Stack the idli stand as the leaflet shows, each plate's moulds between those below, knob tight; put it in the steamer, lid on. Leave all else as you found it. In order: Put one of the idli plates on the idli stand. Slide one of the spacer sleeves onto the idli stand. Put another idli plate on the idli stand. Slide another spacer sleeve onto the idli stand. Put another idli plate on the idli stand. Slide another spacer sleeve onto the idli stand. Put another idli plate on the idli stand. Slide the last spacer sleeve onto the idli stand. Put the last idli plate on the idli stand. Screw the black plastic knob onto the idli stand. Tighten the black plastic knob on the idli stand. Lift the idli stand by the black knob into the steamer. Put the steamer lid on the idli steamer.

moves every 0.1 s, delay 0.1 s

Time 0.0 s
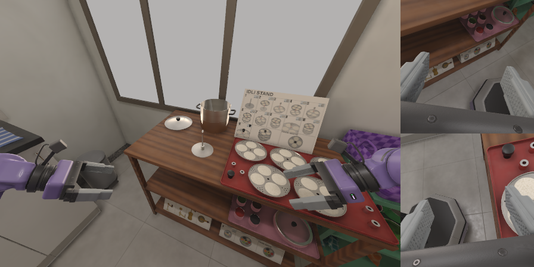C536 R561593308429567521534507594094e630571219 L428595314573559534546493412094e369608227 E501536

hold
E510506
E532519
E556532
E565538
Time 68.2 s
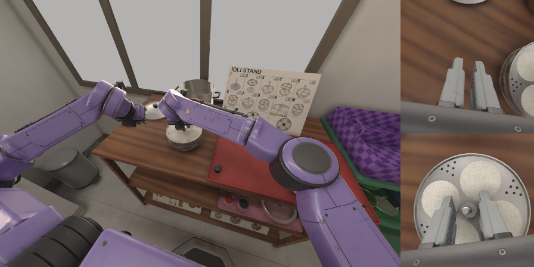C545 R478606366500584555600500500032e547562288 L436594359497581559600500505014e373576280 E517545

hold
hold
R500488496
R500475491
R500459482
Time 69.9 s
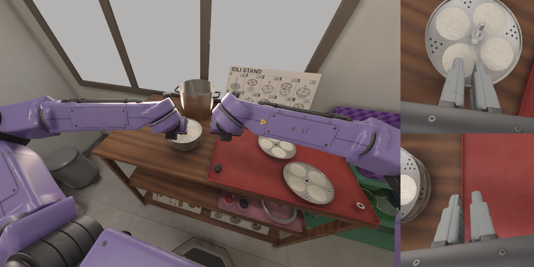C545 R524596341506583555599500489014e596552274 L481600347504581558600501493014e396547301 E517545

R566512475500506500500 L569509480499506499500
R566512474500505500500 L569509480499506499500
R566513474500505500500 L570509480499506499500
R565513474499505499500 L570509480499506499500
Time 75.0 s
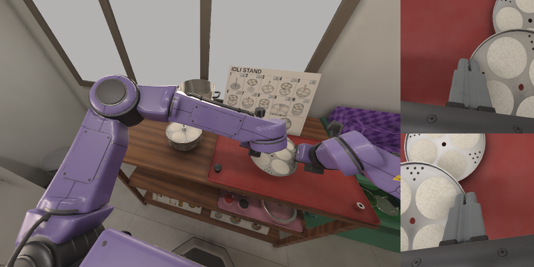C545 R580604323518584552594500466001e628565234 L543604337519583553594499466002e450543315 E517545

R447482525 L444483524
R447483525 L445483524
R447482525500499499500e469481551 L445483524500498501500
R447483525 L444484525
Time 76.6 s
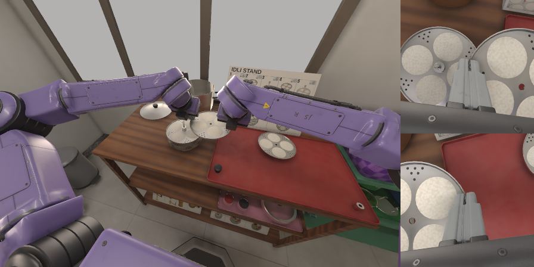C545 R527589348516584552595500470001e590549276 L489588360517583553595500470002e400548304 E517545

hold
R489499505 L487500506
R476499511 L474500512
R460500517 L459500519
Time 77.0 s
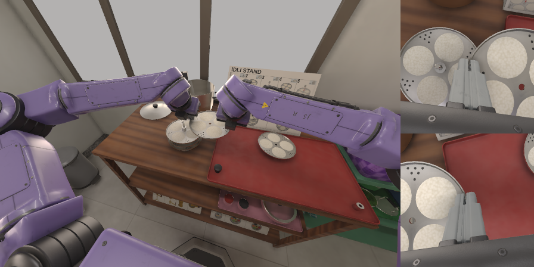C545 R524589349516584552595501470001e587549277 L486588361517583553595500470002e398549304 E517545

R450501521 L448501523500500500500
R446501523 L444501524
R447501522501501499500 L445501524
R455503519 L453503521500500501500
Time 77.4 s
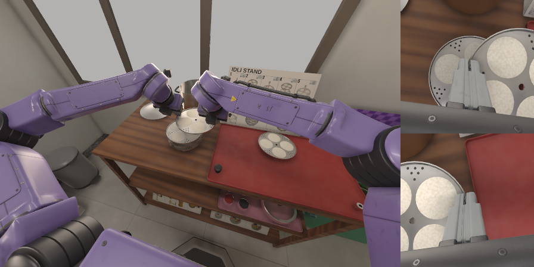C545 R508589356517584552595500470001e570549283 L470589368518583553595499469002e389556298 E517545

R465506514 L463506516
R479511509 L477511510
R490514504 L488514505
R498515501 L496515502
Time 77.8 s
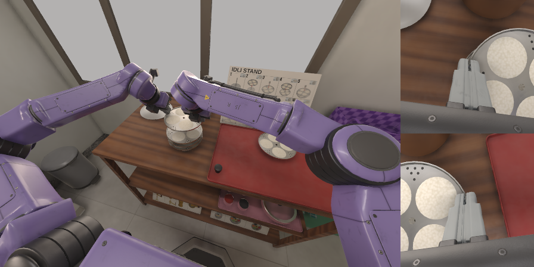C545 R499592360517584552595500469001e560552285 L461592372518583553595499469002e385560294 E517545

R500513500 L499513501
R501509500 L499508501
hold
hold
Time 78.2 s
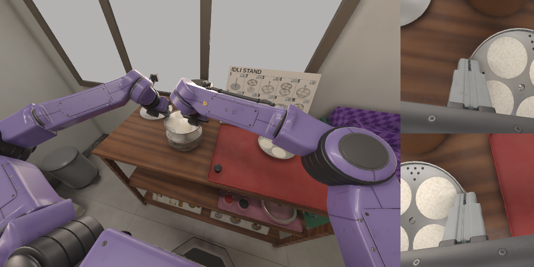C545 R498596360517583553595500469001e560553286 L460595373517583553595499469002e384561294 E517545

hold
R502507500 L500507500
R501514499 L500514500
R501519499 L500519500
R501519499 L499519501
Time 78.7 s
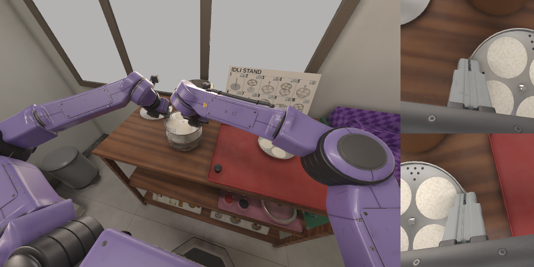C545 R499598360517583553595500469001e560555286 L460598373517583553595499469002e384562294 E517545

R501515500 L499515500
R501511500500500500512 L499510500500500500512
L500506500
hold
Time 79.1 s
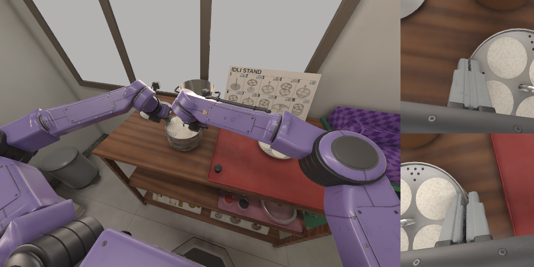C545 R499603360517583553595500469013e561557287 L460603373517583553595499469014e383564294 E517545

hold
hold
L500500500
hold
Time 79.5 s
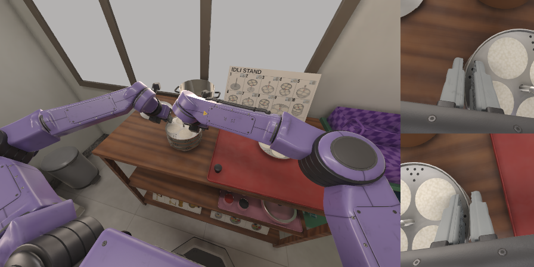C545 R499604360517583552595500469013e561557287 L460603373517583552595500469014e383564294 E517545

hold
R504489498500500500516 L499497500
R511480494500501500500 L499493500
R528479485500502500500 L498490499
R545488475500504500500 L499489499
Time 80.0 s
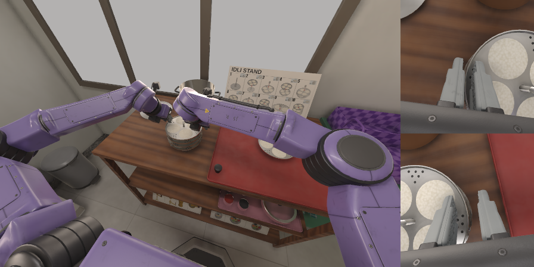C545 R502599359518583552595500468029e564554286 L460602373517583553595499469014e383563294 E517545

R558498469500505500500 L499489499
R564505466500506500500 L498489500
R565509465499506500500 L496490499
R565510464499506500500 L492491498
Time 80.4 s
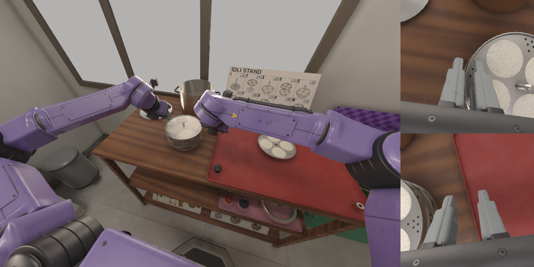C545 R521599349520583552593501463029e584552280 L459598373517583553595500469014e383563294 E517545

R565510464499506500500 L489492497
R566510464499506500500 L486493496
R566510464499506500500e554509460 L484493496
R566510464499506499500e552511456 L483494496
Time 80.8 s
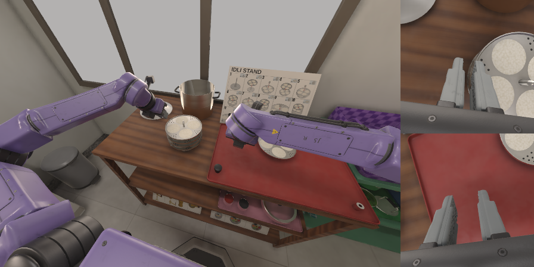C545 R542602337523583551591501458029e603553269 L455596371517583553595499469014e381565291 E517545

R565510464499506499500 L482494496
R565510465499506499500 L482494496
R565510464499506500500 L482494496
R565511464499506500500 L483494496
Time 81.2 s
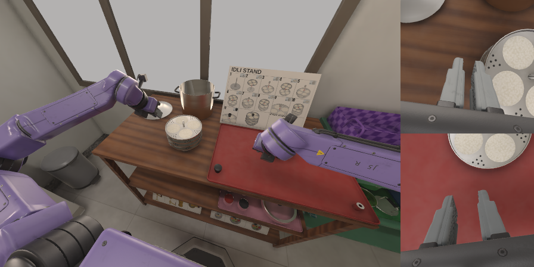C545 R563605326526583549588500452029e619557253 L449594370518583553595499469014e378568288 E517545

R565510464499506500500 L484494496
R565510464499506500500 L484495496
R565510464499506499500 L483495496
R566510464499506499500 L483495496
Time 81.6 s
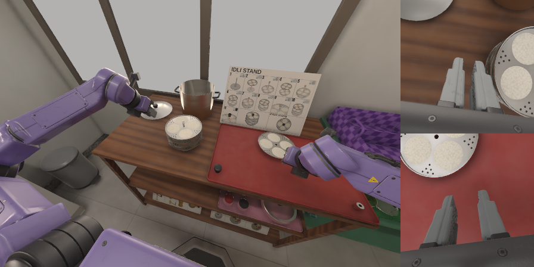C545 R584609315529584547585501447029e629565231 L444592369518583553595499469014e376571285 E517545

R566510465499506499500 L484495496
R566510465499506500500 L486496497
R565510465500505500500 L488496497500500501500
R565511464500505500500 L490497498
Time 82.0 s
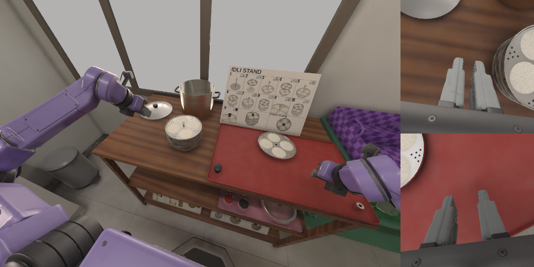C545 R605612304531584545581500442029e631576208 L439591368517583553595500469014e374574282 E517545

R564510464500506499500 L492497498
R562510465499506499500 L492498498
R553508471499505499500 L492498498
R541507478499504500500 L492498498
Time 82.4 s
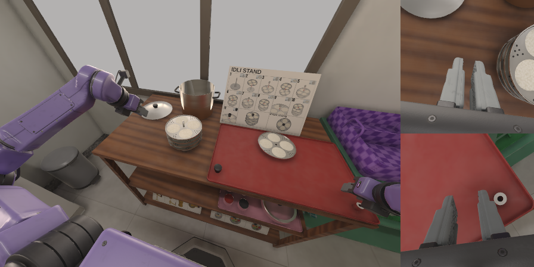C545 R625615293534584543578500438029e625587190 L436590367517583553595500469014e374575281 E517545

R525504486
L497499500
hold
hold
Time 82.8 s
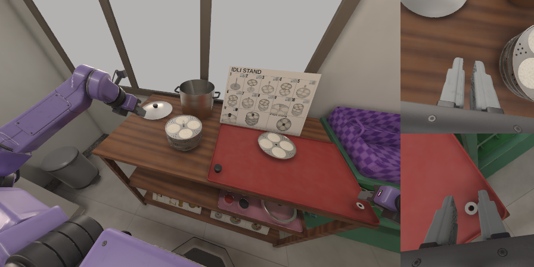C545 R631616290534584542577500436029e623590186 L435589367517583553595500469014e373576280 E517545

R501500500
hold
R501504500
R500511500
R500517500e498499495
R500519500
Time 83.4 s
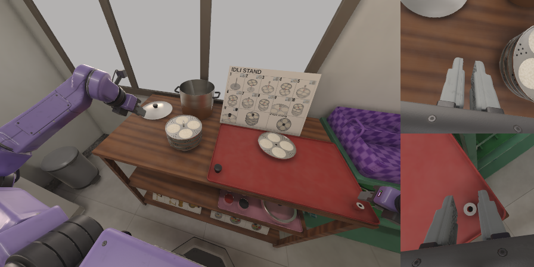C545 R632617290535584542577500436029e623590186 L435589367517583553595500469014e373576280 E517545

R500518499
R500516499
R500513500
hold
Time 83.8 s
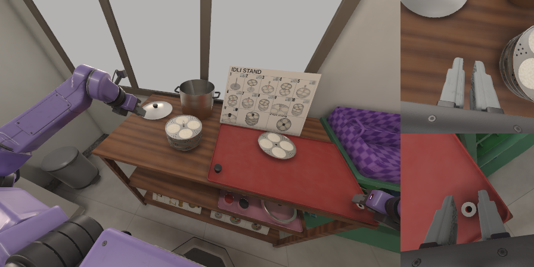C545 R632623290535584542577500436029e622590184 L435589367517583553595500469014e373576280 E517545

hold
hold
R500500500500500500470
hold
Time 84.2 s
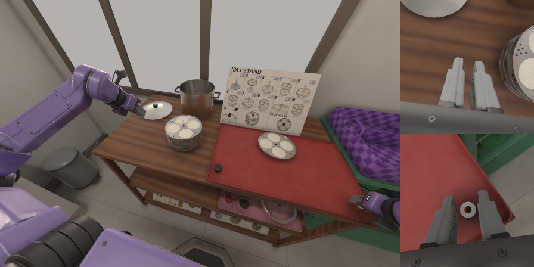C545 R632625290535584542577500436029e622590184 L435589367517583553595500469014e373576280 E517545

hold
hold
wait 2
R498487501
R492476504500499500500
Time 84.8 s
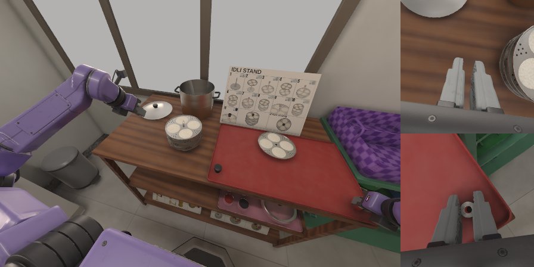C545 R632624290535584542577500436018e622590185 L435589367517583553595500469014e373576280 E517545

R476471512500496500500
R458476522500493499500
R444482529500491500500
R437485532500490500500
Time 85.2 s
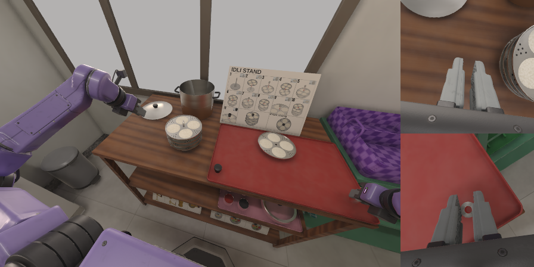C545 R621616295533584544580499440018e627586193 L435589367517583553595500469014e373576280 E517545

R436487533500489500500
R435487533500489500500
R435488533500489501500
R434488534500489501500
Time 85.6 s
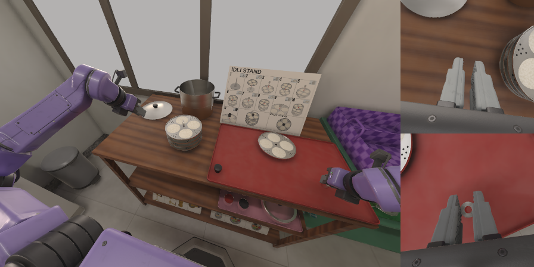C545 R600612306528584547587499450018e631574211 L435589367517583553595500469014e373576280 E517545

R434488534501489501500e496468564
R434488534501489500500e490469565
R434487533501489501500e484473564
R434487533500489501500
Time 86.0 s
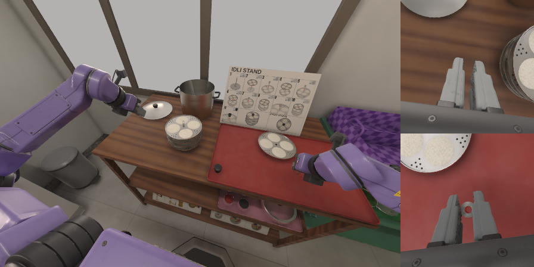C545 R582608315523584549591499459018e630566227 L435589367517583553595500469014e373576280 E517545

R434487533500489501500
R434488533500489501500
R434488534501488501500
R435487534501488501500
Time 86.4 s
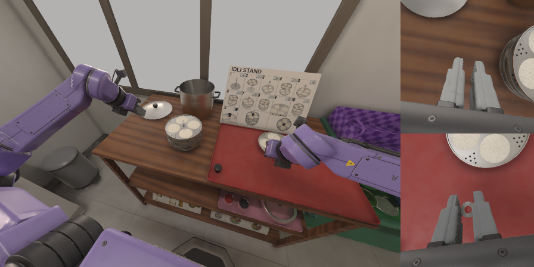C545 R558603327516584552596499472018e618555252 L435589367517583553595500469014e373576280 E517545

R435487534501489501500
R434487533501489501500
R434487533501489500500
R434487533501489500500
